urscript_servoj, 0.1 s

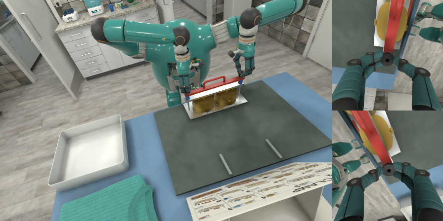R joints 153 49 -99 108 126 -76 94, 397 -8 171, 2 -1 -100, 97 -22 3, 19, tips 0 -18 145, 12 19 146, -12 19 146. L joints 134 97 -82 131 -60 94 -99, 351 257 169, -1 -1 -100, -96 -30 1, 20, tips 0 20 145, 12 -17 146, -12 -16 146. Torso joints 399. Base. Camera 1050 -49 686, -71 -8 -70, 6 98 -18
servoj([2.6628, 0.8478, -1.7302, 1.8792, 2.1975, -1.3332, 1.6425]) # right
rq_move(216) # right
set_thumb([0.000, -0.018, 0.145]) # right
set_index([0.012, 0.019, 0.146]) # right
set_middle([-0.012, 0.019, 0.146]) # right
servoj([2.3431, 1.6890, -1.4319, 2.2794, -1.0463, 1.6448, -1.7330]) # left
rq_move(215) # left
set_thumb([0.000, 0.020, 0.145]) # left
set_index([0.012, -0.017, 0.146]) # left
set_middle([-0.012, -0.016, 0.146]) # left
set_torso([0.399])
set_base([0.000, 0.000, 0.0000])

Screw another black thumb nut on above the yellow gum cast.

servoj([2.6638, 0.8388, -1.7421, 1.8637, 2.2133, -1.3377, 2.0975]) # right
rq_move(246) # right
set_thumb([0.000, 0.011, 0.131]) # right
set_index([0.012, -0.005, 0.136]) # right
set_middle([-0.012, -0.007, 0.134]) # right
servoj([2.3048, 1.6777, -1.3873, 2.2792, -1.0464, 1.6549, -2.2073]) # left
rq_move(246) # left
set_thumb([0.000, -0.009, 0.130]) # left
set_index([0.012, 0.007, 0.136]) # left
set_middle([-0.012, 0.008, 0.136]) # left
set_base([0.000, 0.000, -0.0001])
